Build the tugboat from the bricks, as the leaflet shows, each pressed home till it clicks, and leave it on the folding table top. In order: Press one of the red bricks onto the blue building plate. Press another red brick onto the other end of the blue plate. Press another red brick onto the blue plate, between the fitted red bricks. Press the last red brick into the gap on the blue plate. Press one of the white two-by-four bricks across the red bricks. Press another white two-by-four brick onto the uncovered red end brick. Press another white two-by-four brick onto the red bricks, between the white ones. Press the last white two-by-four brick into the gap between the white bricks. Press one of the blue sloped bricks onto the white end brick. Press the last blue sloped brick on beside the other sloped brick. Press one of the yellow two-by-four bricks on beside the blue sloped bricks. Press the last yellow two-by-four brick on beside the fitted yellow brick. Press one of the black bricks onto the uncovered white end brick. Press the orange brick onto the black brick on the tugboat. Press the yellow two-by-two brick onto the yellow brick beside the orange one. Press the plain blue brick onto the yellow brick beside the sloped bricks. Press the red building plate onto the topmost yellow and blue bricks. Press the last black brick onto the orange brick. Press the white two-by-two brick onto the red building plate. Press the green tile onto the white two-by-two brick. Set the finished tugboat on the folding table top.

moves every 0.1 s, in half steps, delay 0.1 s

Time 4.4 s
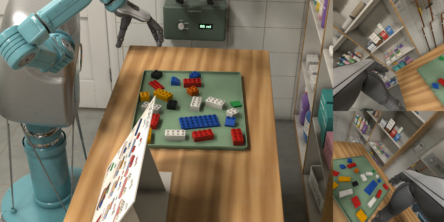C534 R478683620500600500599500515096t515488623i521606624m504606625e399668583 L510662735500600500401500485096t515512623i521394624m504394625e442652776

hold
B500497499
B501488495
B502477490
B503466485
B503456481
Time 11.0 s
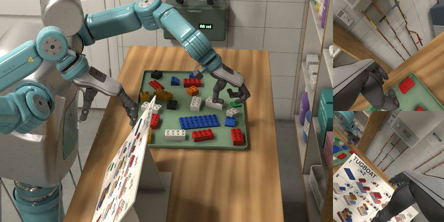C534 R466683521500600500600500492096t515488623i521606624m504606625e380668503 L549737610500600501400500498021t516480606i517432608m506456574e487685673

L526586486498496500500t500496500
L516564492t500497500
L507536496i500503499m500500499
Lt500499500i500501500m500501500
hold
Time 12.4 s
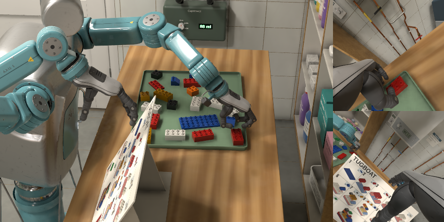C534 R465683521500600500600500492096t515488623i521606624m504606625e380668503 L553752607500600500400500496014t517474606i517432608m506456575e488695668

L502524500500498500500e502528499
L500516500e502520500
L500510500e502514500
Le502510500
hold
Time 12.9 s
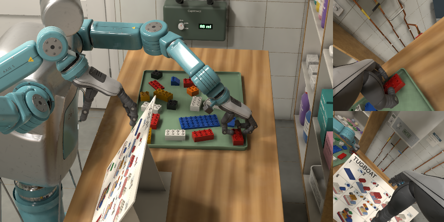C534 R466683521500600500600500492096t515488623i521606624m504606625e380668503 L554758608500600500400500495014t517474606i517432608m506456575e489702668

hold
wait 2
Lt500495500i500505500
hold
hold
Lt500501499i500501499
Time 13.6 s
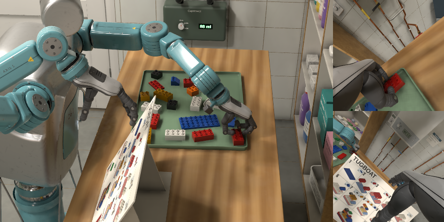C534 R466683521500600500600500492096t515488623i521606624m504606625e380668503 L554758608500600500400500495011t517472607i517435608m506456575e489703668

Lt500499498i500503498m500500498
Lt501496498i501505498m500500497
Lt501497499m500500497
Lt500497499i500504499m500500497
Lt500499500i500501500m500500497
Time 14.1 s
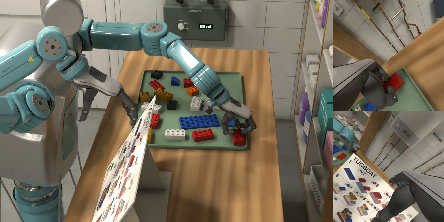C534 R466683521500600500600500492096t515488623i521606624m504606625e380668503 L554758608500600500400500495008t518470606i518438607m506457572e489703668

Lt500498500i500501500m500500497
L500498500m500500497
L500492500m500500497
L497480505
L488466518
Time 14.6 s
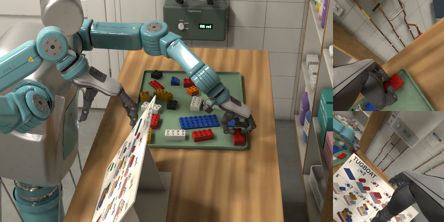C534 R466683521500600500600500492096t515488623i521606624m504606625e380668503 L554757608500600500400500495007t518469606i518437607m506456567e489702668

L474462541500496498500
L455470567502494499500
L445484584502494500500t500499499i500502499e498468602
L440498588500494502500t500498499i500503499m500499500
L447510578500494502500t500497498m500499499
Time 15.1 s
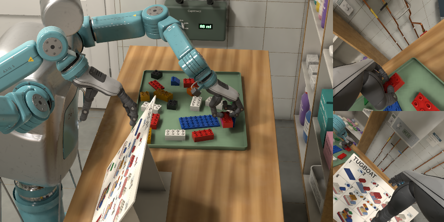C534 R466683521500600500600500492096t515488623i521606624m504606625e380668503 L544750623501600500400501492007t518469606i518437607m506456566e490695685

L462520557501494502500i501504498m500499498
L478520534t500496498i501505498m500499497
Lt500497498i501504498
L497502503500500500500t500499499i500503499m500500499
L500500500i500502499m500501501
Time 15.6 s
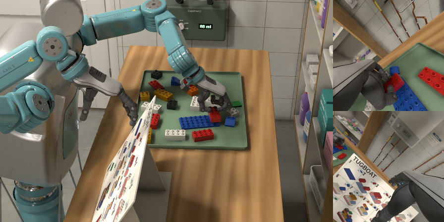C534 R466683521500600500600500492096t515488623i521606624m504606625e380668503 L536753633501600500401501488008t518469606i518437608m506455563e488695700

Lm500501502
Lm500501502
Lm500500502
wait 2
L498506500
L499512498
L499512498
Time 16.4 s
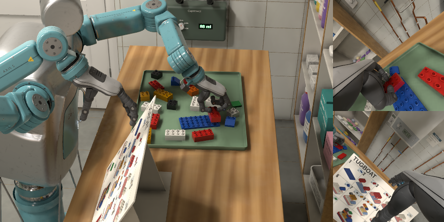C534 R466683521500600500600500492096t515488623i521606624m504606625e380668503 L536754633501600500401501488008t518469606i518437608m506456566e488695700

L500508500
L500510500
L500514502
L498526501i501503499
L497536503501502502500
